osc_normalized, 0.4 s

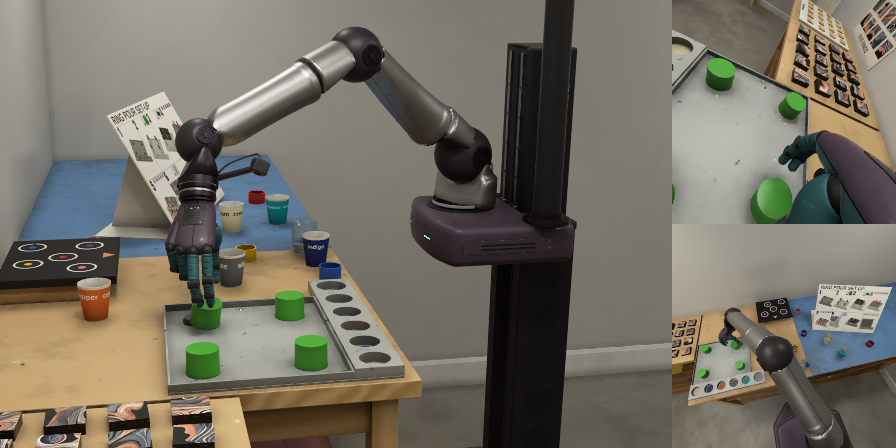R 598 363 912, -11 -11 -99, 27 95 -14, 67, tips 15 6 125, 24 87 126, 6 87 125, -10 40 66, -21 39 60. Base. Camera 686 1822 1399, -19 -95 -25, -98 19 1

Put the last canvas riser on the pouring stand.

[0.023, -0.031, -0.153, -0.001, 0.007, 0.000, -0.27, 0.001, 0.022, 0.000, 0.000, -0.018, 0.000, 0.000, -0.018, 0.000, 0.000, 0.006, -0.004, -0.002, 0.006, -0.001, 0.000, 0.000, 0.000]
